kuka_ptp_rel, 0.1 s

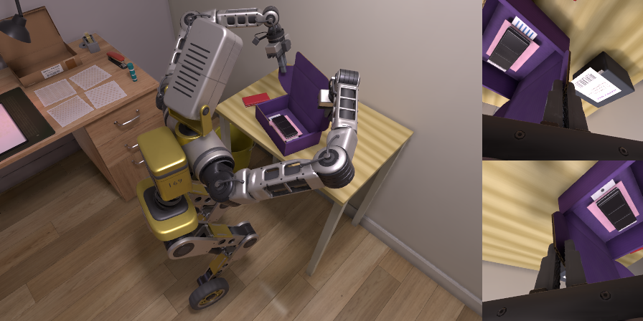R joints 125 36 -106 86 -59 76 -8, 503 -114 194, 20 31 -93, -83 56 1, 8. L joints 132 39 -120 80 -48 76 -29, 518 184 193, 17 -32 -93, 88 47 0, 3. Torso joints 244. Base. Camera -158 -681 940, 30 56 -77, 87 -49 -1

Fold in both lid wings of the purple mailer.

R: PTP_REL {A1 1.15, A2 -0.33, A3 -1.08, A4 1.74, A5 -1.09, A6 -0.90, A7 5.36}
R: GRIP(8.4)
L: PTP_REL {A1 1.34, A2 0.41, A3 -1.31, A4 2.44, A5 -0.81, A6 -2.16, A7 4.70}
L: GRIP(9.0)
SET_torso({t1 1.8})
